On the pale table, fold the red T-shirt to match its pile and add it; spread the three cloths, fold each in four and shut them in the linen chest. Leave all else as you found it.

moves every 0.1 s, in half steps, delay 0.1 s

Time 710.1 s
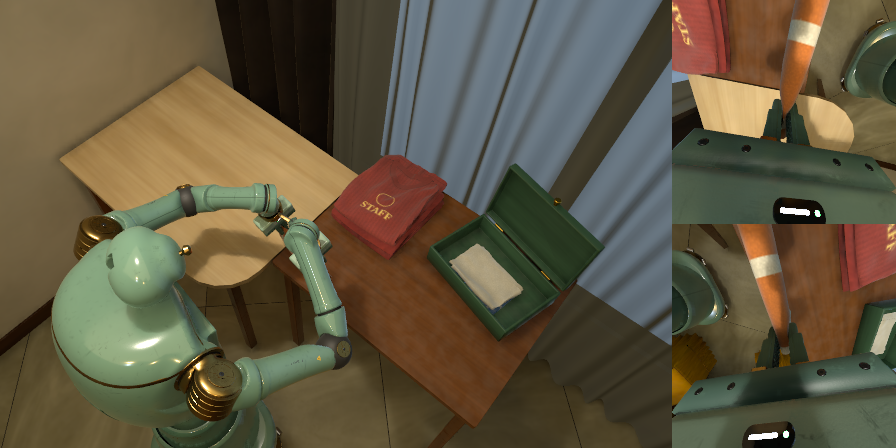C558 R492842436518597516573476564013e502818364 L466842466518597516428524435008e396823479

B505497498
B507496499
B509495499
B510493498
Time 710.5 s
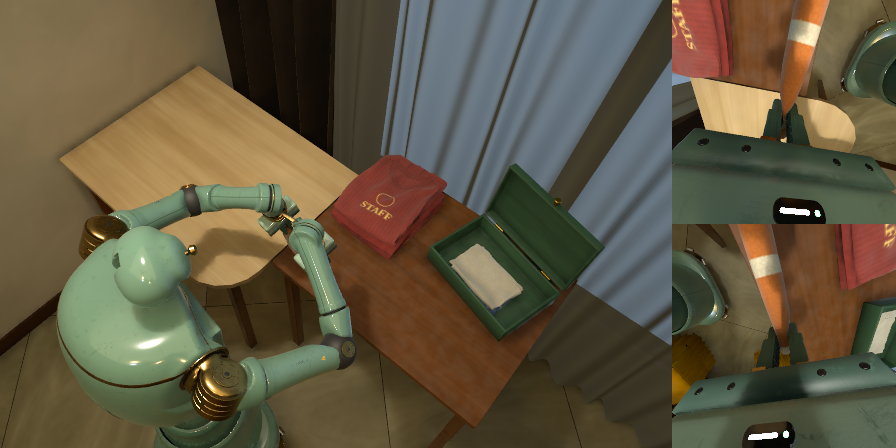C558 R496842436518597516573476564013e506818364 L470842466518597516427524436008e400823479

B511492497
B513491497
B515491497
B516490497
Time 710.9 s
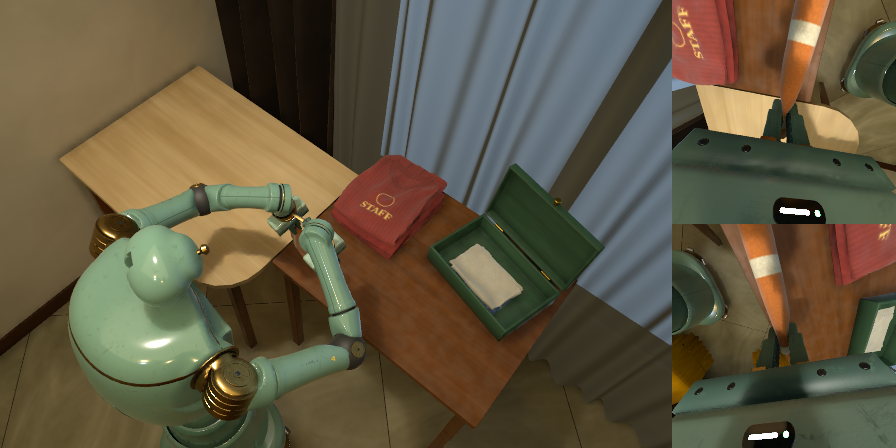C558 R504842436519597516573476563013e512818364 L477842466518597516427524436008e408823480

B517489497
B518488497
B519487496
B521486495
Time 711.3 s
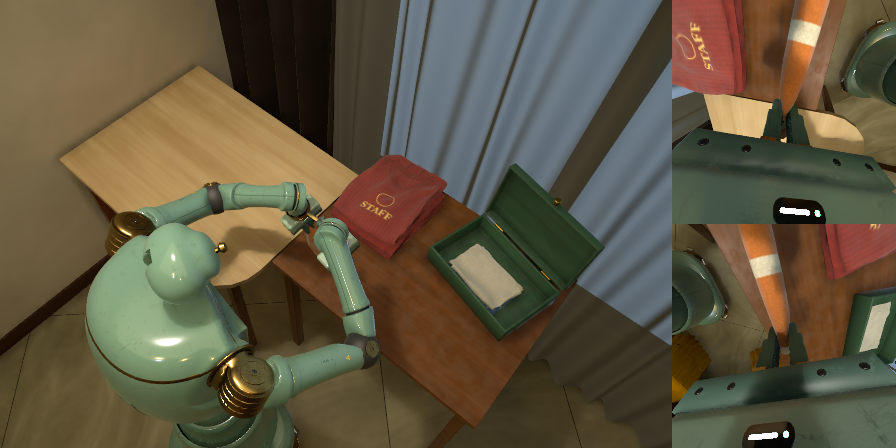C558 R512842436519597516574476563013e519818364 L486842466518597516426524437008e415823481

B522486495
B523485496
B523485496
B524484495
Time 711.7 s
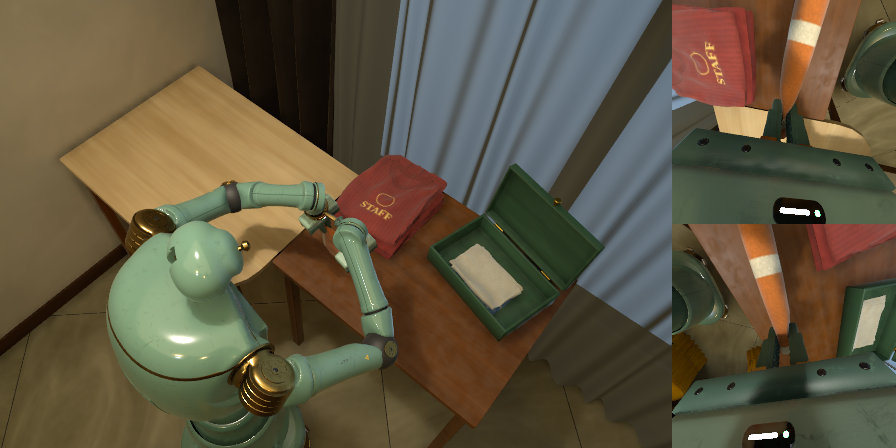C558 R525842436519597515575476562013e530818364 L499842467518597515425524438008e428823482

B525483494
B526483495
B527483495
B527482494
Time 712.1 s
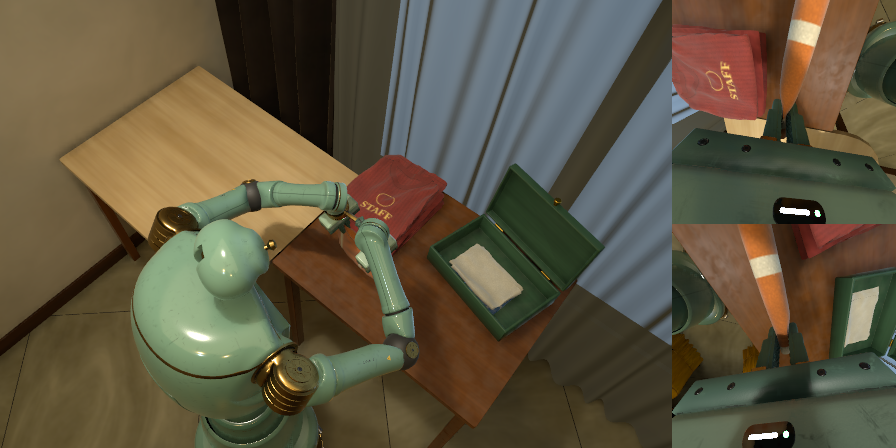C558 R541842436519597515576476560013e546818363 L516842467519597515424524439008e447823484

B527482494
B527482495
B527482495
B528482494
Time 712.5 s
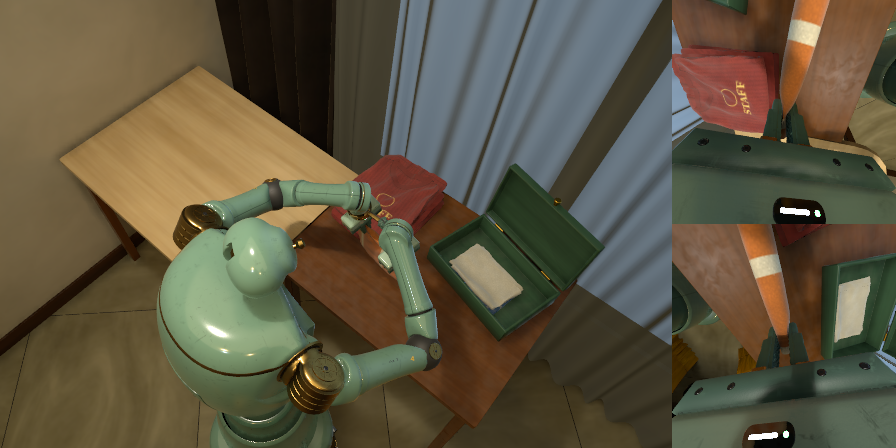C558 R554842435519597515577476559013e557818363 L529842467519597515423524441008e459823484

B528482494
B527482495
B528482495
B527482494
